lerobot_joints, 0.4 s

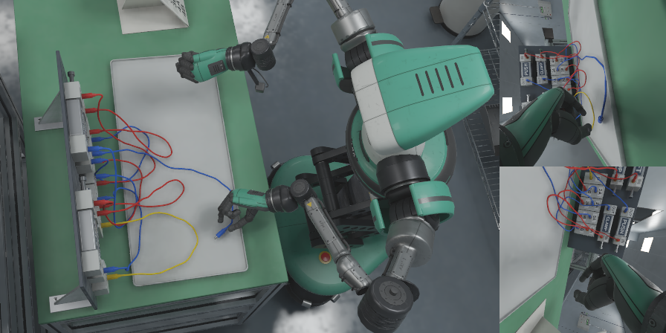R joints 143 69 -116 132 43 -74 15, 555 -286 155, 49 -69 -53, 82 57 3, 8, tips 15 31 124, 16 64 125, 7 44 74, -10 40 66, -22 39 59. L joints 143 48 -126 139 39 -66 41, 511 129 56, 59 47 -66, -64 76 -3, 8, tips 15 -30 124, 15 -63 125, 7 -44 74, -9 -40 66, -22 -39 59. Torso joints 158. Base. Camera 741 532 1592, -19 -33 -93, -97 19 13
{"right_j1.pos": 143.3, "right_j2.pos": 69.2, "right_j3.pos": -115.6, "right_j4.pos": 131.6, "right_j5.pos": 42.6, "right_j6.pos": -74.1, "right_j7.pos": 14.6, "right_grip.pos": 8, "right_thumb_x.pos": 15.1, "right_thumb_y.pos": 30.5, "right_thumb_z.pos": 124.1, "right_index_x.pos": 15.6, "right_index_y.pos": 63.6, "right_index_z.pos": 124.8, "right_middle_x.pos": 6.6, "right_middle_y.pos": 43.7, "right_middle_z.pos": 74.3, "right_ring_x.pos": -9.9, "right_ring_y.pos": 40.4, "right_ring_z.pos": 65.7, "right_little_x.pos": -21.5, "right_little_y.pos": 39.4, "right_little_z.pos": 59.5, "left_j1.pos": 142.8, "left_j2.pos": 48.2, "left_j3.pos": -125.9, "left_j4.pos": 138.7, "left_j5.pos": 38.8, "left_j6.pos": -66.1, "left_j7.pos": 41.0, "left_grip.pos": 9, "left_thumb_x.pos": 15.2, "left_thumb_y.pos": -29.9, "left_thumb_z.pos": 123.9, "left_index_x.pos": 15.4, "left_index_y.pos": -63.0, "left_index_z.pos": 125.0, "left_middle_x.pos": 6.7, "left_middle_y.pos": -43.5, "left_middle_z.pos": 73.9, "left_ring_x.pos": -9.5, "left_ring_y.pos": -40.2, "left_ring_z.pos": 65.7, "left_little_x.pos": -21.6, "left_little_y.pos": -38.9, "left_little_z.pos": 59.4, "t1.pos": 157.8, "forward.pos": 0.0, "left.pos": 0.0, "turn_left.pos": 0.0}

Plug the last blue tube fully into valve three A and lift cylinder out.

{"right_j1.pos": 143.3, "right_j2.pos": 69.1, "right_j3.pos": -115.6, "right_j4.pos": 131.6, "right_j5.pos": 42.6, "right_j6.pos": -74.3, "right_j7.pos": 14.7, "right_grip.pos": 8, "right_thumb_x.pos": 15.1, "right_thumb_y.pos": 29.8, "right_thumb_z.pos": 124.2, "right_index_x.pos": 15.6, "right_index_y.pos": 64.2, "right_index_z.pos": 124.8, "right_middle_x.pos": 6.5, "right_middle_y.pos": 43.4, "right_middle_z.pos": 73.7, "right_ring_x.pos": -9.9, "right_ring_y.pos": 40.5, "right_ring_z.pos": 65.0, "right_little_x.pos": -21.4, "right_little_y.pos": 38.9, "right_little_z.pos": 59.2, "left_j1.pos": 141.8, "left_j2.pos": 53.8, "left_j3.pos": -124.6, "left_j4.pos": 139.0, "left_j5.pos": 40.4, "left_j6.pos": -60.7, "left_j7.pos": 34.4, "left_grip.pos": 9, "left_thumb_x.pos": 15.3, "left_thumb_y.pos": -29.3, "left_thumb_z.pos": 123.9, "left_index_x.pos": 15.3, "left_index_y.pos": -63.4, "left_index_z.pos": 125.0, "left_middle_x.pos": 6.6, "left_middle_y.pos": -43.2, "left_middle_z.pos": 74.0, "left_ring_x.pos": -9.5, "left_ring_y.pos": -40.4, "left_ring_z.pos": 65.6, "left_little_x.pos": -21.4, "left_little_y.pos": -38.8, "left_little_z.pos": 59.4, "t1.pos": 157.9, "forward.pos": 0.0, "left.pos": 0.0, "turn_left.pos": 0.0}
